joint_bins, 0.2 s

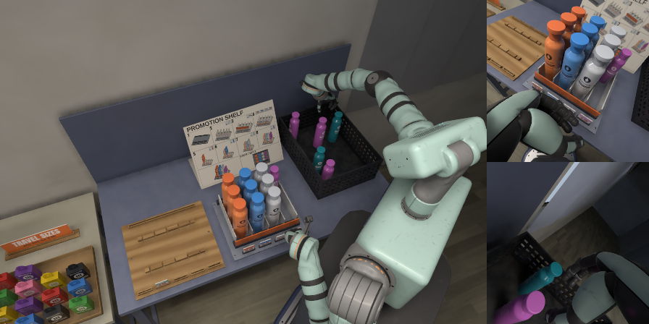R joints 78 61 -116 55 -117 94 -77, 466 -558 247, -1 1 -100, -51 -86 0, 43, tips 13 12 104, 20 67 105, 6 67 106. L joints -11 11 -36 139 48 -108 118, 234 12 238, -17 -78 -61, -80 -26 55, 13, tips 13 -27 104, 20 -52 106, 6 -52 105. Torso joints 441. Base. Camera 48 576 1348, 38 -49 -79, -80 -60 -1

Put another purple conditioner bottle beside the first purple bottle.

116 120 132 114 131 118 127 135 128 128 128 128 128 128 128 128 128 128 128 128 128 128 128 128 39 128 128 128 128 128 128 128 128 128 128 128 128 128
